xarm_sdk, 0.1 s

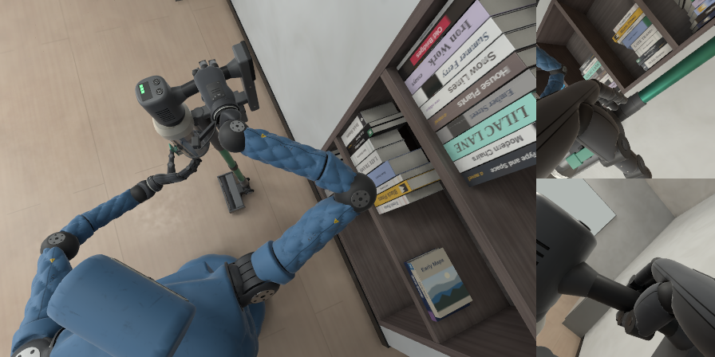R 618 -300 1160, 70 -9 -71, 72 9 69, 2, tips 16 34 121, 24 53 123, 6 53 121, -13 53 119. L 610 -162 765, 74 -65 18, 68 71 -20, 96, tips 17 13 122, 29 -106 123, 6 -107 125, -18 -109 120. Camera 150 -235 1776, 25 -19 -95, -37 -93 8
right.set_servo_cartesian([618.2, -300.1, 1160.0, 136.0, 7.2, 90.4])
right.set_gripper_position(18)
right.move_thumb(15.7, 34.5, 120.6)
right.move_index(24.1, 53.5, 122.7)
right.move_middle(5.6, 52.6, 120.7)
right.move_ring(-13.2, 53.3, 118.9)
left.set_servo_cartesian([610.2, -161.6, 764.8, -48.1, 74.5, -90.6])
left.set_gripper_position(850)
left.move_thumb(16.9, 12.7, 121.9)
left.move_index(29.1, -106.0, 123.5)
left.move_middle(5.6, -106.9, 124.6)
left.move_ring(-18.2, -108.6, 120.3)

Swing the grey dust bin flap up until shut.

right.set_servo_cartesian([617.0, -307.9, 1160.2, 136.3, 7.3, 90.5])
right.set_gripper_position(0)
right.move_thumb(20.6, 57.4, 111.5)
right.move_index(23.2, 37.0, 115.1)
right.move_middle(5.6, 52.5, 120.7)
right.move_ring(-13.3, 53.0, 118.8)
left.set_servo_cartesian([597.3, -135.2, 750.5, -48.2, 74.6, -90.7])
left.move_thumb(16.8, 12.6, 122.0)
left.move_ring(-18.2, -107.6, 120.7)
